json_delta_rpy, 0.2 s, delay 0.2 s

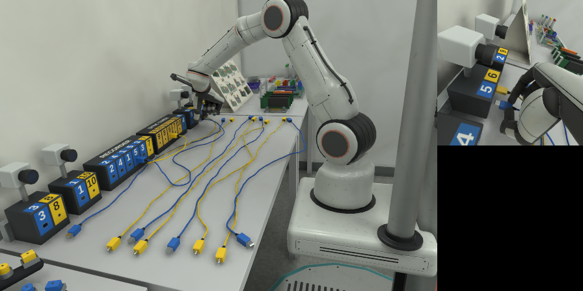R 650 -400 35, 30 -7 -95, -13 -99 4, 1, tips 25 50 154, 27 81 156, 9 64 89, -14 60 80, -31 59 72. Base. Camera 86 826 429, 35 -87 -36, -94 -34 -8

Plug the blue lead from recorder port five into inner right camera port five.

{"arm": {"position": {"x": 3.4, "y": 0.1, "z": -0.1}, "grip": 0.00}}
